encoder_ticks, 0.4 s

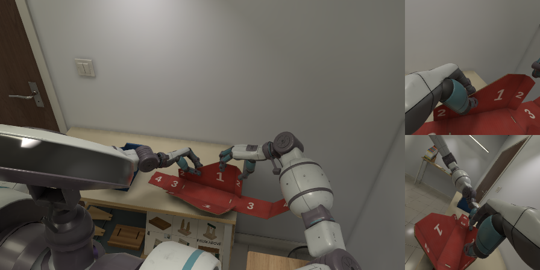R joints 62 36 -44 81 105 -72 -64, 728 -106 1008, 1 35 -94, 2 94 35, 55, tips 22 20 153, 30 96 155, 6 96 154. L joints 65 42 -74 86 60 -17 57, 790 59 899, 7 -72 -70, -99 3 -13, 0, tips 23 -48 152, 30 -65 155, 5 -64 153. Torso joints 542. Base. Camera -171 -314 1913, 74 27 -62, 34 -94 0
2755,2461,1542,2972,3246,1232,1322,55,22,20,153,30,96,155,6,96,154,2783,2526,1212,3032,2733,1854,2691,0,23,-48,152,30,-65,155,5,-64,153,542,0,0,2048

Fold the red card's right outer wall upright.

2750,2453,1541,2967,3239,1239,1316,55,22,20,153,30,96,155,6,95,154,2785,2525,1205,3028,2739,1856,2684,0,21,-76,140,28,-38,141,6,-58,150,541,0,0,2048
